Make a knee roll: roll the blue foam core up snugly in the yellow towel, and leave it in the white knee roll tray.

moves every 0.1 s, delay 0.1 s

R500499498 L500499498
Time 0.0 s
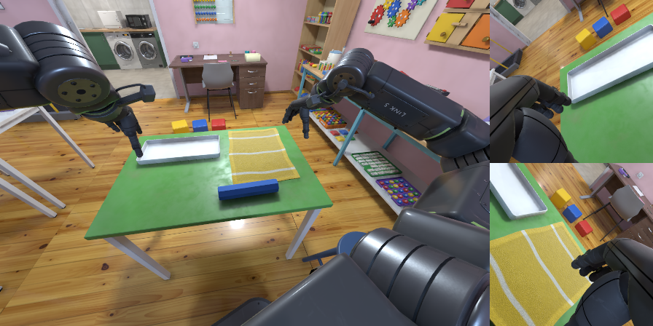C544 R538569359500600500453500588080t513490603i518589604m503590605r489590602l476588586e607551298 L435559326500600500547500412081t513510603i518411604m503410605r489410602l476412586e403507242 E472544

R499499498
R494500497499501503500
R487500495497502507500 L499500499
R477501492493503513500 L499500499
R467501488489505520500
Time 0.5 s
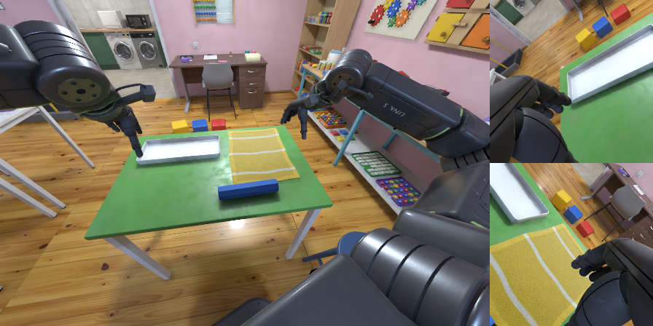C544 R535569358495600498454500589080t513490603i518589604m503590605r489590602l476588586e607550298 L435558326500600500547500412081t513510603i518411604m503410605r489410602l476412586e403506242 E472544

R457501484485508526500
R449499480479511531500
R443496475472514536500
R438492472464517540500
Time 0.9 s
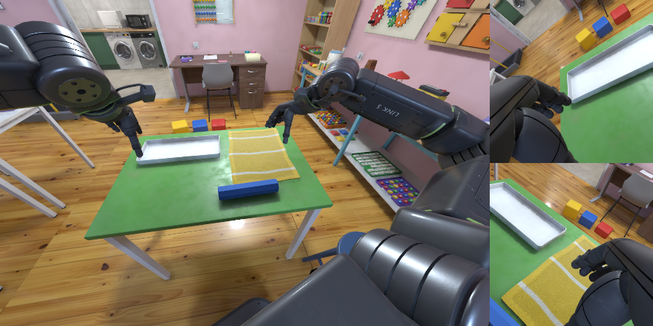C544 R520570353466592481462504592080t513490603i518589604m503590605r489590602l476588586e606549299 L435559326500600500547500412081t513510603i518411604m503410605r489410602l476412586e403507242 E472544

R436487471456521543500
R437482473446525545500
R440478478437528546500
R446476486427532545500
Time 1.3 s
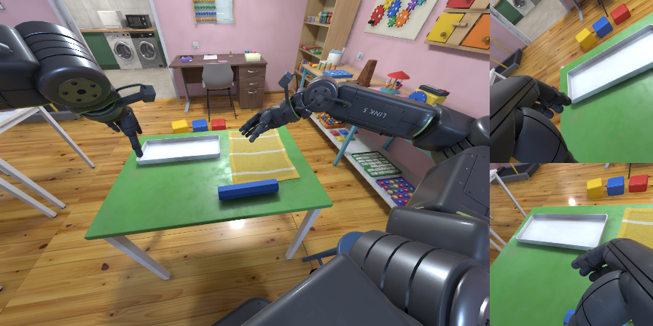C544 R497564343423547458475538589080t513490603i518589604m503590605r489590602l476588586e603546302 L435559326500600500547500412081t513510603i518411604m503410605r489410602l476412586e403507242 E472544

R454478497419534544500e487492514
R463485508411536543500e485493515
R473493520406538541500e483495516
R483498529403539540500
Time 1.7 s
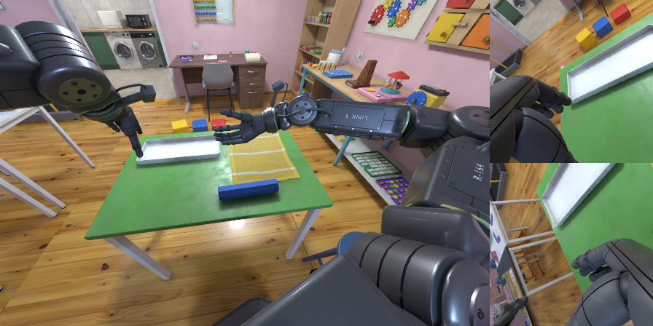C544 R481555343405470487468587536080t513490603i518589604m503590605r489590602l476588586e599544307 L435559326500600500547500412081t513510603i518411604m503410605r489410602l476412586e403507242 E472544

R492501534402538541500
R500507535403538542500e485497513
R506517531406538543500e485496512
R510526525410539543500e486493511
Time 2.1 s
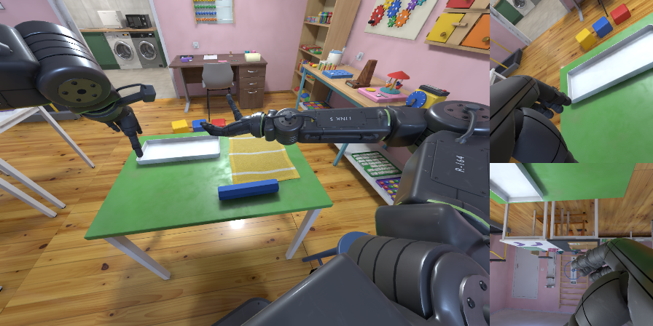C544 R480555357437465570428560465080t513490603i518589604m503590605r489590602l476588586e594543312 L435559326500600500547500412081t513510603i518411604m503410605r489410602l476412586e403507242 E472544

R512535517414540542500e486496511
R514542509419541541500e485497511
R516546500425543539500e485497510
R517547493432545536500e485498510
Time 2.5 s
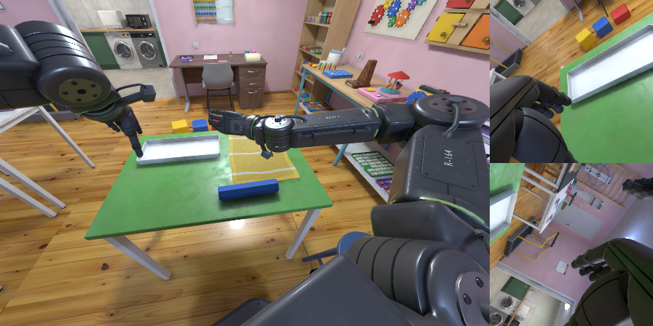C544 R485569364480533592402485484080t513490603i518589604m503590605r489590602l476588586e589542315 L435559326500600500547500412081t513510603i518411604m503410605r489410602l476412586e403507242 E472544

R518545487439546532500e486498509
R518542482447546528500e486498509
R518538479455545523500e488497508
R518532478462543518500e487500508
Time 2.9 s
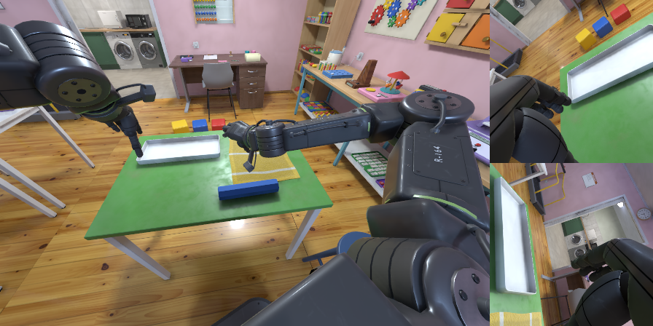C544 R492586359497584554424463553080t513490603i518589604m503590605r489590602l476588586e585541318 L435559326500600500547500412081t513510603i518411604m503410605r489410602l476412586e403507242 E472544

R517527478469539514500e488500507
R516522480475535511500e489500506
R514517482481529508500e491497504
R511513485486523505500e492499504
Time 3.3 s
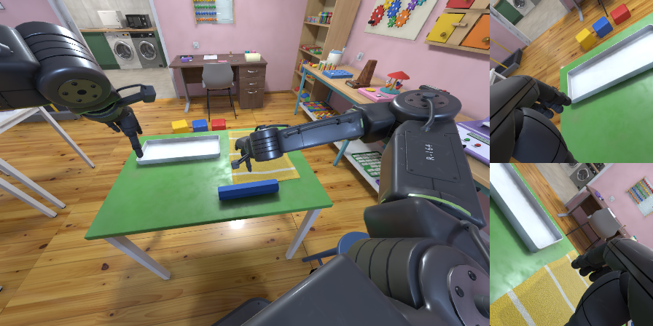C544 R498596352499598521462480590080t513490603i518589604m503590605r489590602l476588586e582542320 L435559326500600500547500412081t513510603i518411604m503410605r489410602l476412586e403507242 E472544

R508509489490517503500
R505505493494511501500
hold
hold
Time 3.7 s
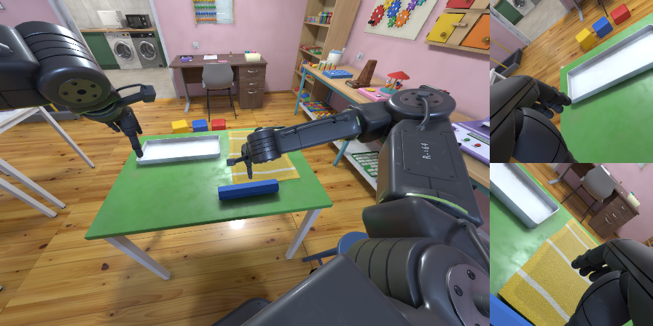C544 R500600348498599510481490598080t513490603i518589604m503590605r489590602l476588586e581541321 L435559326500600500547500412081t513510603i518411604m503410605r489410602l476412586e403507242 E472544

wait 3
R500499498
R499498498
hold
R499498498
hold
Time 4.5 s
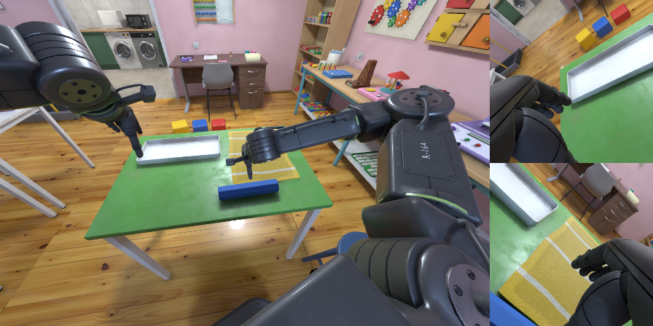C544 R501600348498600510481490598080t513490603i518589604m503590605r489590602l476588586e580541321 L435559326500600500547500412081t513510603i518411604m503410605r489410602l476412586e403507242 E472544

hold
R500503498
R500521499t500505501i500495501m500495500r500495500l500497502
R500541499
R500557499t500504501i500494501m500495500r500495500l500497502e487522510
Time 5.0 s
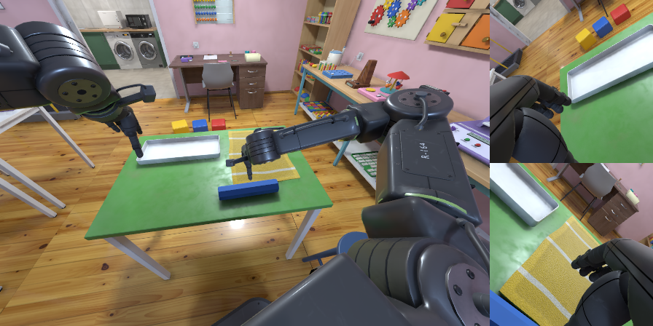C544 R500601348498600510481490598080t513491604i518588605m503588605r490589602l476587586e580542321 L435559326500600500547500412081t513510603i518411604m503410605r489410602l476412586e403507242 E472544

R501560498t500503500i500499500m500499500r500496500l500497502e486522510
R501544497t500510502i500496501m500498500e490516507
Rt500502500i500499500m500498500
R500507498t500506501i500497500
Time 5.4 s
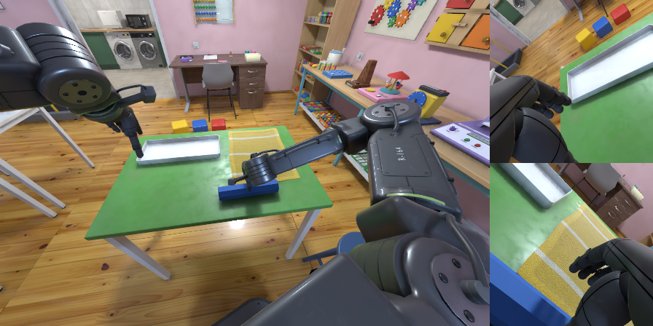C544 R501620348498600509481490598073t513497605i518582606m503584605r490582602l476583588e576549324 L435559326500600500547500412081t513510603i518411604m503410605r489410602l476412586e403507242 E472544

Rt500514501i500493501m500496501
Rt500501500i500499500m500499500
Rt500493499i500503500
R500505499t500491498i500504499r500497500l500497501
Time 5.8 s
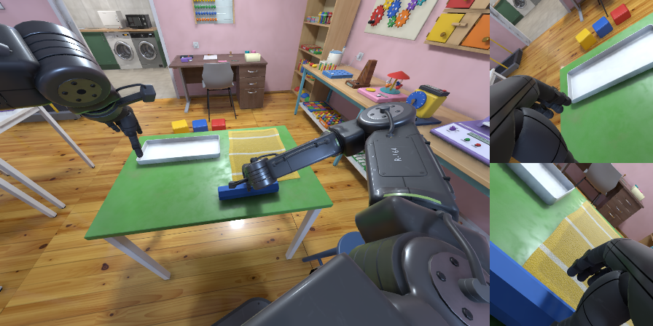C544 R501621348498600510481490598059t513507606i518577606m503581606r490582602l476583589e576550325 L435559326500600500547500412081t513510603i518411604m503410605r489410602l476412586e403506242 E472544

R500515500t500501500i500499500m500499500
R500525500t500499499i500500499m500498500r500498500l500501500
R500530500t500501500i500501500m500499500l501500500
R500528499t500505500i500499500m500498500r500496500l501496502
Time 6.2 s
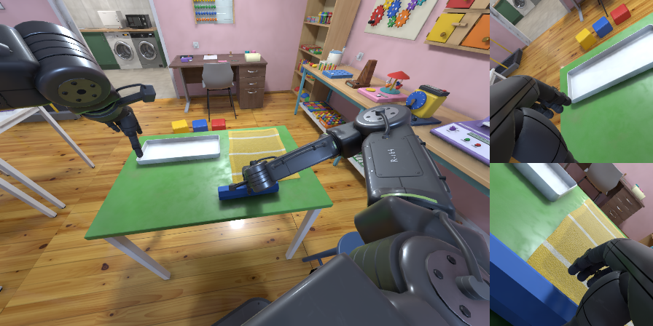C544 R501626348498600510481490598066t513501605i518579606m503581605r490579602l476581589e574552325 L435559326500600500547500412081t513510603i518411604m503410605r489410602l476412586e403507242 E472544

R500522499t500503500i500496500m500495500r500495500l500493503
R500514499t500508500i500490500m500490500r500490500l500489502
Rt500510500i500490500m500488500r500488500l500489501
Rt500510500i500489500m500488500r500488500l500490500
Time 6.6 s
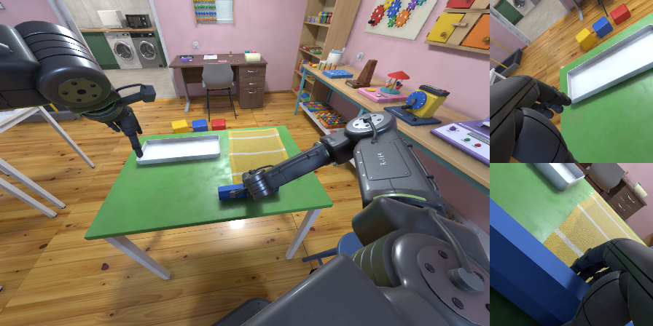C544 R501634348498600510481490598058t513505605i518575606m503575605r490574602l477574592e572556326 L435559326500600500547500412081t513510603i518411604m503410605r489410602l476412586e403506242 E472544

Rt500497500i500490500m500495500r499500500l500503500
Ri500499500m500501500r500502500
Rt500503500m500500499r500499500l500502500
Rt500511499i500499499m500498499r500499500l500501500
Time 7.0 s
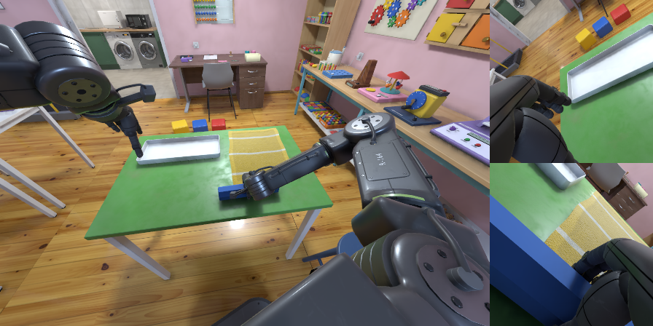C544 R501634348498600510481490598049t513505605i518566606m503567606r489568602l477571592e572556326 L435559326500600500547500412081t513510603i518411604m503410605r489410602l476412586e403507242 E472544

Rt500513499i500495499m500496499r500498500
Ri500494499r500498500
Rt500511499i500491499m500494499l500501500
R499496499t500511499m500493499r500497499 L498502496t500498501i500502501m500503500r500503500l500502501
R499479498e502487499 L491516486501499500500t500492501i500508501m500508500r500508500l500506503
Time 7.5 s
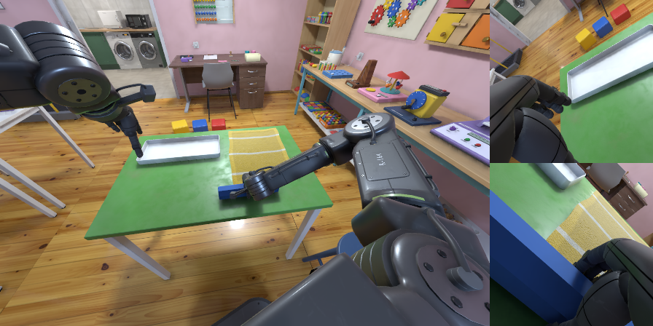C544 R501635348498600510481490598044t513509605i518566605m503566605r489567602l477573592e572556326 L435559326500600500547500412081t513510603i518411604m503410605r489410602l476412586e403506242 E472544

R496461498t500512499r500498500l500501500 L482533473502497501500t500489501i500512501m500512500r500512500l500508504
R484456494501497500500 L474545463502496501500t500488500i500512500m500512500r500512500
R470463490500494500500 L471551458502496501500t500491500i500507500r500507500l500505502
R453478487500490500500e464488512 L471552458502496501500t500490500i500504500m500503500r500506500l501507502e473520475
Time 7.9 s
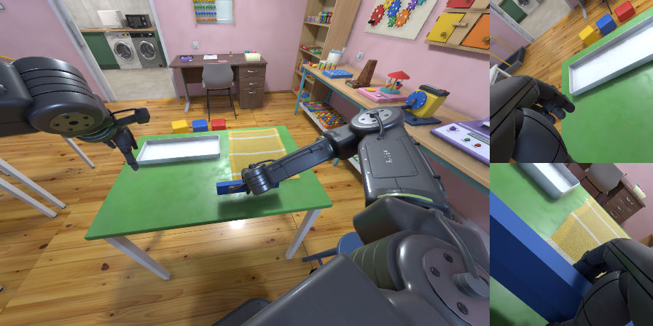C544 R499626347498599510481490598041t513510605i518564605m503564605r489565602l477574592e573552326 L430568319499600501550502413064t513499605i518423605m503422605r490422602l476420590e397509238 E472544

R442489484500488500500r500498500l500501500e450492515 L471553459501496501500t500497500m500502500r500502500l501506502e474522476
R435497483500487500500t500512498i500493499m500495499e442496514 L472552459501496501500t500494500i500502500r500503500l500504501e475525476
R433499481500487501500e440499511 L472552459501496501500t501483498i500509500m500506500r500502500e474529476
R433500481500487501500e440502507 L473552459502496501500t500499500i500500499m500501500e472538474
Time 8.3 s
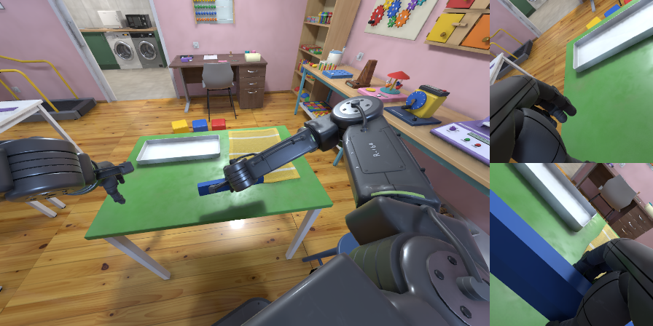C544 R482620343497600509469490594039t513511605i518563605m503563605r489564602l477574592e559548330 L420585306498600504554504416052t513492605i518427605m503426605r490427602l477426592e388516229 E472544

R434500480500486501500e442503503 L473552459502496501500t500505500i500499500m500502500e471546471
R434501481500486500500i499493499m500495499r500498499e443504500 L473552459502496501500i500497500e472554465
R434500481500486501500e444505496 L474549461501496501500e477557463
R434501481500486501500e445506493 L482535471501497501500i500501500e485543470
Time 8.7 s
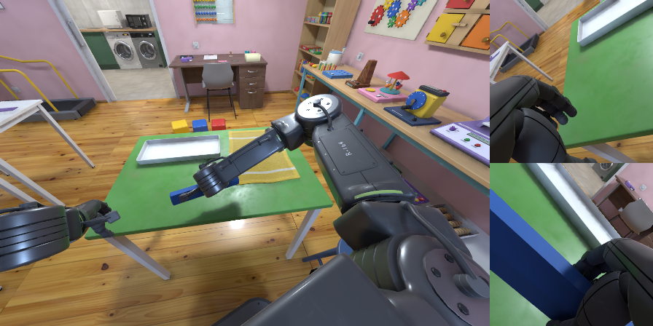C544 R460620337496600509454490588038t513512604i518563605m503563605r489563602l477575592e540549332 L411603293497600506557507418049t513490604i518429605m503429605r490429602l477427592e379530219 E472544

R437500482500487501500e448505490 L490518484
R456500488501491501500
R477500494501495501500
L502499500
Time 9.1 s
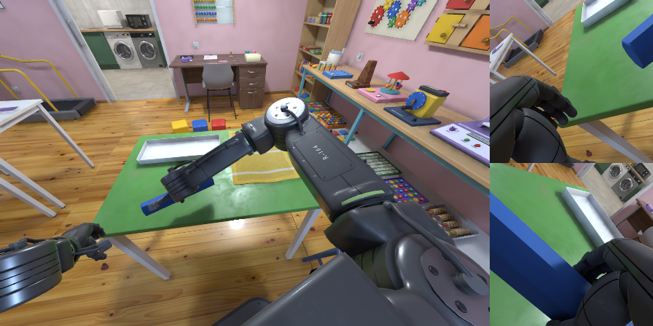C544 R439620331495600508442491581037t513512604i517562605m503562605r489562602l477575592e523550329 L406611286496600507559508420049t513491604i518429605m503429605r490429602l477427592e376541211 E472544

R500499499
hold
hold
hold
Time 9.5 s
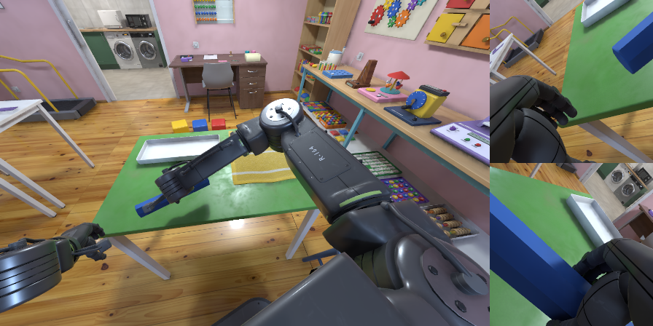C544 R437620331494599508441490580037t513512604i517562605m503562605r489562602l477575592e521550329 L406611286496600507559508420049t513491604i518429605m503429605r490429602l477427592e375541211 E472544

hold
R503500501
hold
hold
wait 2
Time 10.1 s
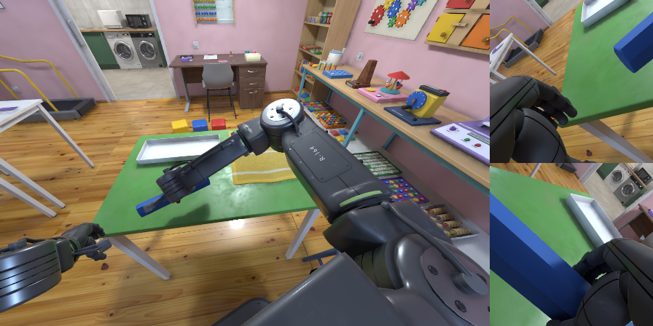C544 R437620331494599508441490580037t513513604i517562605m503562605r489562602l477575592e522550329 L406611286496600507559508420049t513491604i518429605m503429605r490429602l477427592e375541211 E472544

E509502
E533507
E566514
E595521
E611524
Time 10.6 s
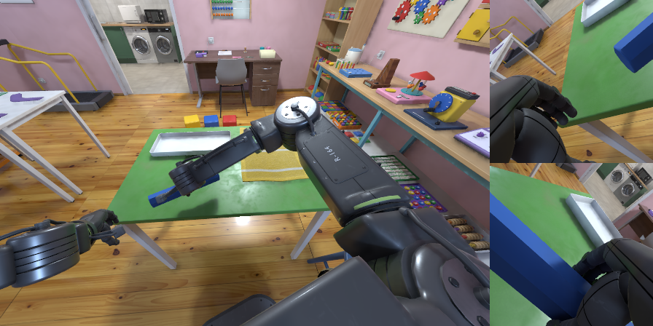C545 R450620338495599509450490586037t513513604i517562605m503562605r489562602l477575592e533549326 L414611296497600507550508414049t513491604i518429605m503429605r490429602l477427592e374540226 E479545

L501499499 E606524
E582518
hold
hold
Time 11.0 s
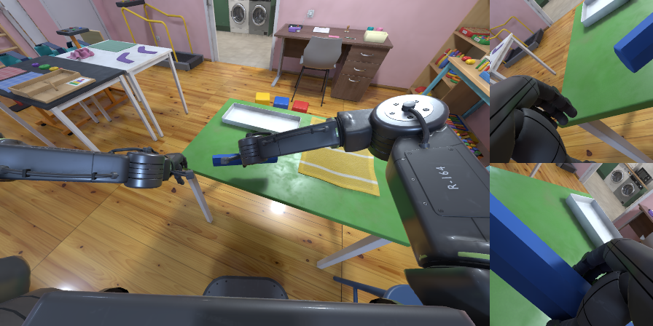C551 R502618349499599510492490599037t513513604i517562605m503562605r489562602l477575592e572547303 L452608327500600508508508401049t513491604i518429605m503429605r490429602l477427592e386538280 E504551

L501499499
hold
hold
hold
hold
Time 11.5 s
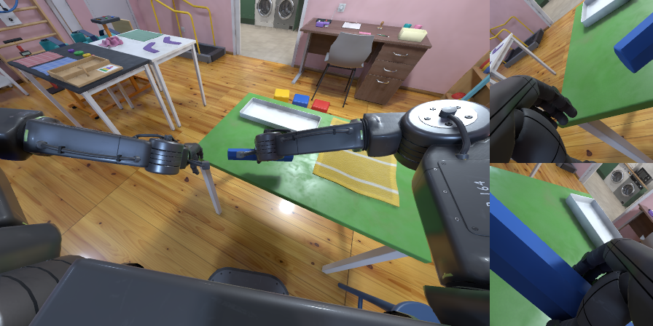C552 R511617349500599510500490599037t513513604i517562605m503562605r489562602l477575592e578547297 L460608331501600508500508400049t513491604i518429605m503429605r490429602l477427592e390538289 E508552

B501499498
B507496489
B516490475
L503500501500500501500 B525483460
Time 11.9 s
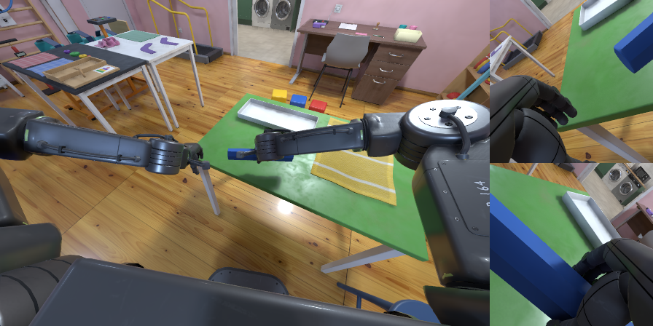C551 R512617350500599511500489599037t513513604i517562605m503562605r489562602l477575592e578547298 L460608331501600508500508400049t513492604i518430605m503429605r490429602l477427592e390538288 E509552

B532478447
B537474437
B540471431
B542469429
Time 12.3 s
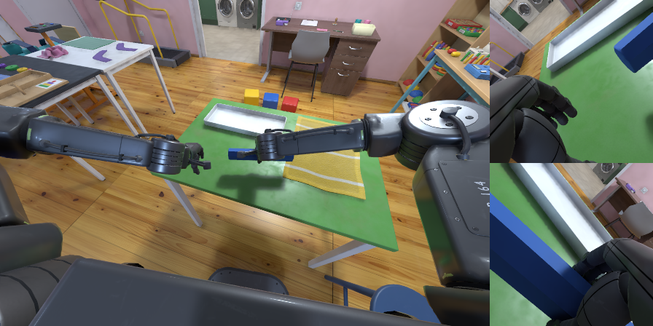C552 R512618349500599510500490599037t513513604i517562605m503562605r489562602l477575592e575547297 L460608331500600508500508400049t513492604i518430605m503429605r490429602l477427592e388537285 E508552

B542469429
B540471432
B536475439
R499498497500500500500 B530479450
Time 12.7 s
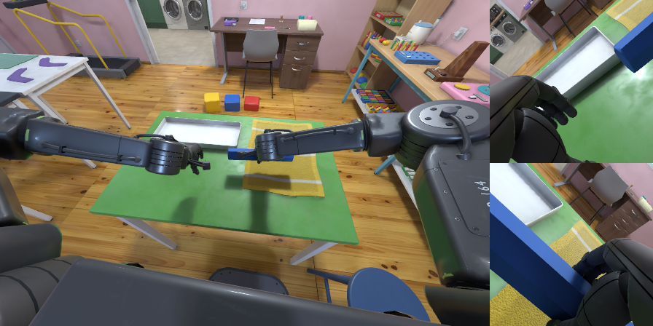C552 R511618349500599510500490599037t513513604i517562605m503562605r489562602l477575592e574547296 L460608330500600508500508400049t513492604i518430605m503429605r490429602l477427592e387537284 E508552

B522485463
R499498497 B514491477
B506497490
hold
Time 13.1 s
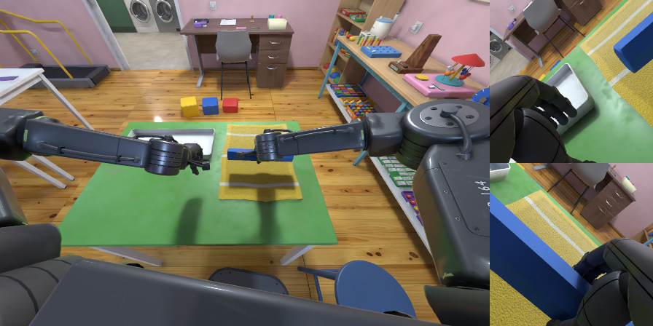C552 R511617348500599510500490599037t513513604i517562605m503562605r489562602l477575592e576547296 L459608330500600508500508400049t513492604i518430605m503429605r490429602l477427592e389538288 E508552

hold
hold
Rt499510499i501494499
hold
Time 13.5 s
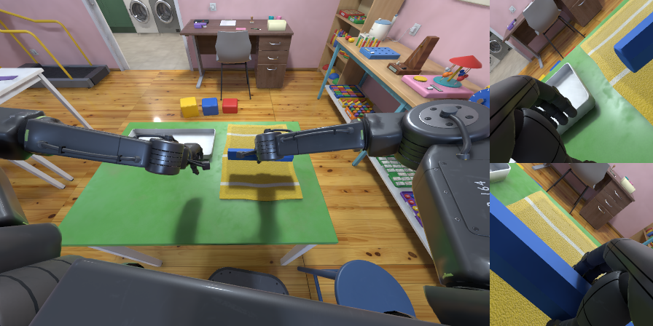C552 R511617349500599510500490599037t513513604i517562605m503562605r489562602l477575592e578547297 L460608331500600508500508400049t513492604i518430605m503429605r490429602l477427592e391538289 E508552

hold
hold
R500510498500497500500 L503503496
R500521498500495500500 L506507493
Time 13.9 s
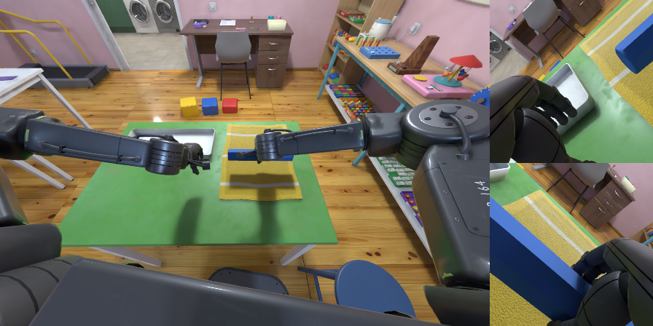C552 R511617349500599510500490599037t512512604i518562605m503562605r489563602l477575592e578547297 L460608331500600508500508400049t513492604i518430605m503429605r490429602l477427592e390538289 E508552

R500529498 L508511491
R501529499t500508500i500496500 L509511490
R501523498t500503500i500499500m500499500r500499500 L508512490500499500500
R500515498t500499500i500501500m500501500r500501500 L508511490
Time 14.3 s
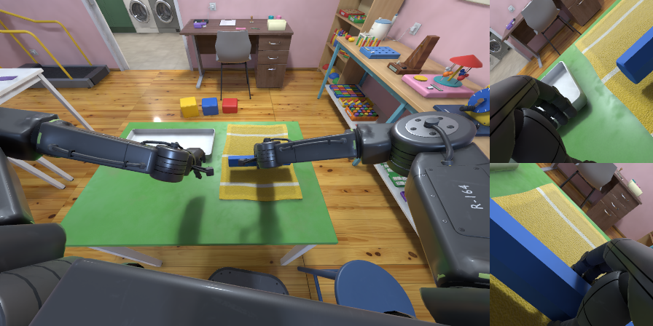C552 R511627349500600510495490599037t512512604i518562605m503562605r489563602l477575592e578552297 L462612328500600508500508400049t513492604i518430605m503429605r490429602l477427592e392539292 E508552

Ri500501500m500502500r500502500l500501500e497503501
Rt500499500i500502500m500502500r500503500l500502499 L503504495
Rt500498500i500502500m500502500r500503500l500503499
Rt500495500i500507500m500507500r500507500l500506498
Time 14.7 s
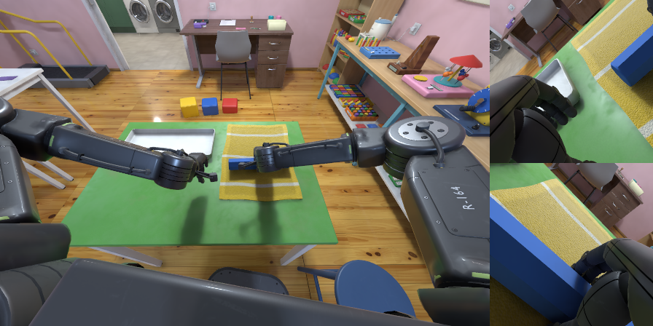C552 R511629349500599510495490599042t512510604i518564605m503564605r489565602l477576591e577555297 L463614326500600508501508400049t513492604i518430605m503429605r490429602l477427592e395541294 E508552

Rt500489500i500512500m500512500r500512500l500509496 L501499499
Rt501489500i500513500m500513500r500512500l500508496
Rt501494500r500509500
Rl500502499
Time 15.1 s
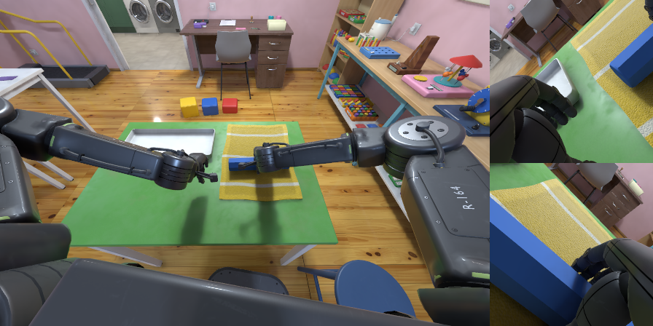C552 R511629349500599510495490599065t512499605i518577605m503577605r489577602l477584588e577555298 L464614326500600508501508400049t513492604i518430605m503429605r490429602l477427592e395541295 E508552

Rl500499500
Ri499501500l500498501
Rl500498501
Rl500497502
hold
